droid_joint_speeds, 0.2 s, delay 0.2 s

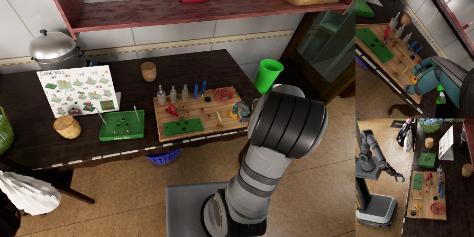R joints 0 13 -36 121 63 37 -93, 439 -158 983, 0 0 -100, 98 19 1, 37, tips 12 14 104, 18 64 106, 3 64 105. Torso joints 578. Base. Camera 10 150 1543, 62 -4 -79, -7 -100 0

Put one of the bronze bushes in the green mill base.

[0.00, -0.03, -0.01, 0.02, -0.01, 0.00, -0.01, 0.55, 0.000, 0.000, 0.000, 0.000, 0.000, 0.000, 0.000, 0.000, 0.000, 0.000, 0.219, 0.110, 0.21]
